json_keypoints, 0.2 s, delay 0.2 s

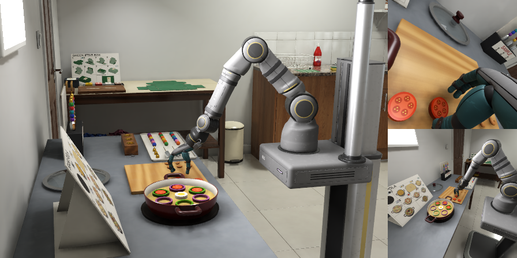R 474 -138 845, 0 0 -100, 82 -57 0, 47, tips 12 9 105, 18 69 106, 3 69 106. Base. Camera 782 1509 1424, -21 -95 -24, -98 21 0
{"arm": {"points": [474.0, -137.5, 965.3, 446.2, -118.5, 845.3, 501.5, -156.7, 845.2], "thumb": [12.4, 9.0, 104.8], "index": [18.0, 68.7, 105.6], "middle": [2.9, 69.0, 105.5]}, "base": [0.0, 0.0, 0.000]}

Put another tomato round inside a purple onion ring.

{"arm": {"points": [472.9, -137.4, 947.3, 452.8, -122.3, 827.3, 494.0, -151.3, 827.3], "thumb": [12.5, 17.9, 104.9], "index": [17.9, 59.2, 105.6], "middle": [3.6, 59.7, 105.5]}, "base": [0.0, -0.1, 0.000]}
